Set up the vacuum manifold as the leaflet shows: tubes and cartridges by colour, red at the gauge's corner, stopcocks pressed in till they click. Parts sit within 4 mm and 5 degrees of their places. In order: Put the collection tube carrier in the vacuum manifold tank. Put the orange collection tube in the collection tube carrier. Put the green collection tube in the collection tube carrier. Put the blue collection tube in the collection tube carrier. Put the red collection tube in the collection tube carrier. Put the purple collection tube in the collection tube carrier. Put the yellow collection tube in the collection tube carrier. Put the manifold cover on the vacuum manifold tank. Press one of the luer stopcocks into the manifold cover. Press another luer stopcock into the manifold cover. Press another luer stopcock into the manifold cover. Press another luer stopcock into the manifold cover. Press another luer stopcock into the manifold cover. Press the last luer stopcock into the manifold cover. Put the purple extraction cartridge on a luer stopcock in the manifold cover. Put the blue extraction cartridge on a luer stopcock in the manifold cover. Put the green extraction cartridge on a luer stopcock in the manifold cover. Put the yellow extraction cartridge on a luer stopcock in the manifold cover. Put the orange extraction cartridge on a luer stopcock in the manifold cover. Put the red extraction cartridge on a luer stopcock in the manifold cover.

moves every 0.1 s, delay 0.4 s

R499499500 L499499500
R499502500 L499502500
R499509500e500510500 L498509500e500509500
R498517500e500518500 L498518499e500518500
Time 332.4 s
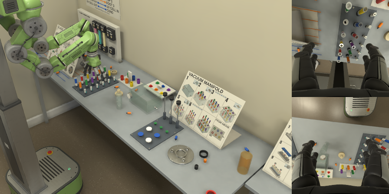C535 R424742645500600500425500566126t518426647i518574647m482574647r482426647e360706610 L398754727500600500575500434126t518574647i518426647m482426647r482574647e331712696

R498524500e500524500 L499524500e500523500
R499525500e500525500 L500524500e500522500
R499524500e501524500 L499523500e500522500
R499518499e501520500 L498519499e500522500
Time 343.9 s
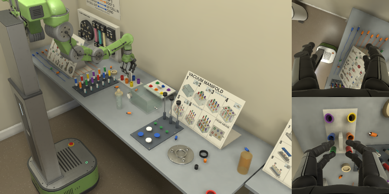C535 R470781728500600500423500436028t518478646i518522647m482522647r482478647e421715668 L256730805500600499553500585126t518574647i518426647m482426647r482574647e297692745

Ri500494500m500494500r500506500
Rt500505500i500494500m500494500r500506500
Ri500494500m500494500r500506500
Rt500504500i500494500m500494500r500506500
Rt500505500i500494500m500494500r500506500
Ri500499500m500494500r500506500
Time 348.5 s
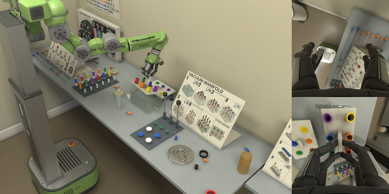C535 R504749662467593483429463440003t518490646i518509646m482505645r482495645e452686648 L256730805500600499553500585126t518574647i518426647m482426647r482574647e297691745

R501507498499500499500
R499509500499499498500
R497513503497498497500
R496515504496498496500
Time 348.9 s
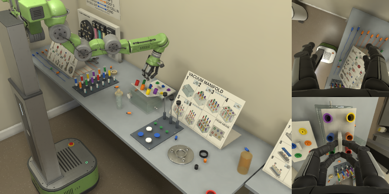C535 R505753661466593482429463440003t518490646i518509646m482505645r482495645e453689648 L256730805500600499553500585126t518574647i518426647m482426647r482574647e296691745

R496518503
R497520500499499498500
R496517496502500495500
R494512494506500493500
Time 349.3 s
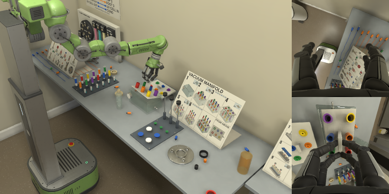C535 R504757662469593479429463440003t518490646i518509646m482505645r482495645e451692649 L256730805500600499553500585126t518574647i518426647m482426647r482574647e296691745

R492509493507500492500
R492508493507500491500
R492508493507500491500
R493509493507500492500
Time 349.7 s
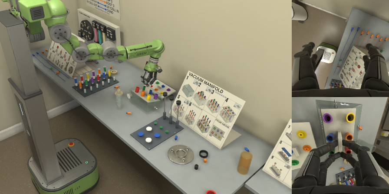C535 R503765662475595479427468439003t518490646i518509646m482505645r482495645e448700649 L256730805500600499553500585126t518574647i518426647m482426647r482574647e296691745

R493510494507500492500
R493511494507500492500
R495514495505500494500
R497516496503500497500
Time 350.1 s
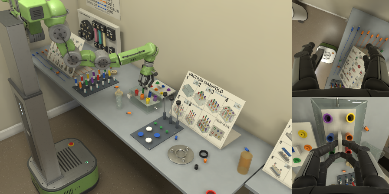C535 R500769659487599490424484436003t518490646i518509646m482505645r482495645e436711643 L256730805500600499553500585126t518574647i518426647m482426647r482574647e296691745

R499514498
R500511499
hold
R499502499
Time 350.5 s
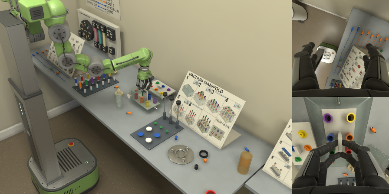C535 R498775658497600499424497436003t518490646i518509646m482505645r482495645e426721638 L256730805500600499553500585126t518574647i518426647m482426647r482574647e297691745

hold
hold
Rt500520489i500470483m500474484r500526484
Rt500507497i500489496m500490496r500510496
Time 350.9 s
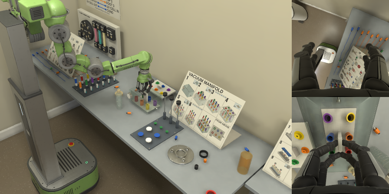C535 R499779658497600499424497436003t518490646i518509646m482505645r482495645e426722638 L256730805500600499553500585126t518574647i518426647m482426647r482574647e297691745

Rt500499500i500501500m500501500r500499500
Rt500499500m500501500r500499500
Rt500498499i500501499m500501499r500499499
Ri500501499m500501499r500499499
Rt500495500i500506500m500507500r500493500
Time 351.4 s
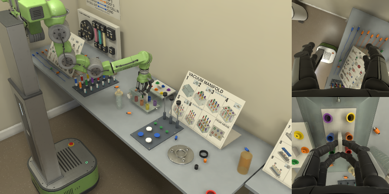C535 R498778658497600499424497436005t518489646i518510647m482506646r482494646e426722638 L256730805500600499553500585126t518574647i518426647m482426647r482574647e297691745

Rt500493501i500508500m500510501r500490501
Rt500494501i500506500
Rt500498501m500506501r500494501
R500499499m500503501r500497501
R500494499t500501500
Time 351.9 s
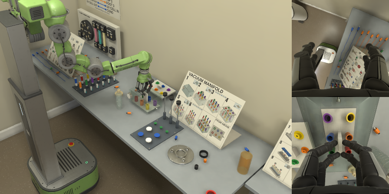C535 R498779658497600499424497436016t518483646i518516647m482512645r482488645e426722638 L256730805500600499553500585126t518574647i518426647m482426647r482574647e297691745

R500487499
R499481499m500501500r500499500
R499477499
R500481499
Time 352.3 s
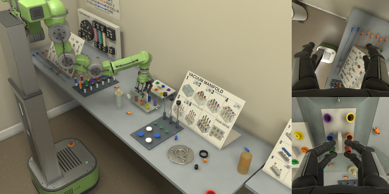C535 R498778658497600499423497436021t518481647i518519646m482518647r482482647e426722638 L256730805500600499553500585126t518574647i518426647m482426647r482574647e297691745

R500488499
R500495498
R500498498
hold
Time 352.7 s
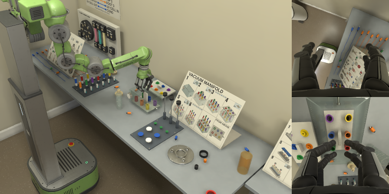C535 R498769658498600499424498436021t518482647i518519646m482519647r482481647e427719638 L256730805500600499553500585126t518574647i518426647m482426647r482574647e297691745

hold
B496498500
B487492500
B476487500
B473485501
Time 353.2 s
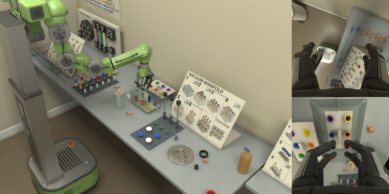C535 R498768658497600499424497436021t518482647i518519646m482519647r482481647e427718638 L256730805500600499553500585126t518574647i518426647m482426647r482574647e297691745

B481489501
hold
hold
hold
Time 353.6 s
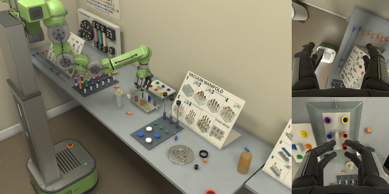C535 R497768654497600498424497436021t518482647i518519646m482519647r482481647e425718632 L255731802500600499553501584126t518574647i518426647m482426647r482574647e294691739

hold
hold
hold
hold
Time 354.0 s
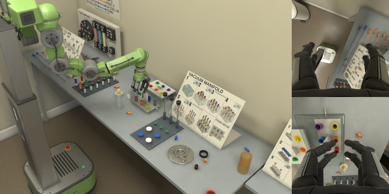C535 R494768646497600499424498436021t518482647i518519646m482519647r482481647e423718628 L251729793500600500553500585126t518574647i518426647m482426647r482574647e292692734

hold
hold
hold
R493501507
